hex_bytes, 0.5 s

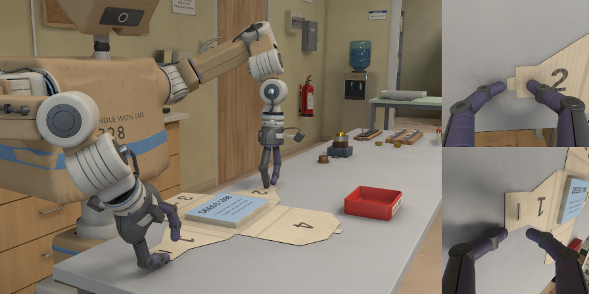R -89 314 756, 31 74 59, 34 -67 66, 24, tips 0 -19 145, 0 22 146. L 129 322 1217, -3 100 -7, -46 -8 -88, 29, tips 0 24 146, 0 -22 145. Base. Camera 338, 0 19 98, 100 0 0

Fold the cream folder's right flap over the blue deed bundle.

808875812800800800BA68007BC81580080080081386A7DF8278057FAC168008008008007F2813800800800
